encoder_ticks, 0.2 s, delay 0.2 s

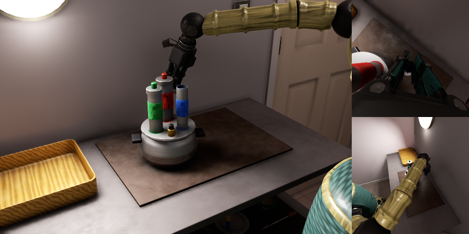R joints 142 28 46 87 123 62 33, 867 -152 235, 39 7 -92, 16 -99 -1, 17. Torso joints 404. Base. Camera -68 653 702, 67 -59 -45, -66 -75 -2
3660,2364,2569,3037,3447,2755,2421,17,404,0,0,2048

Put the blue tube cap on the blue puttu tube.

3726,2387,2605,3059,3478,2806,2374,0,403,0,0,2048
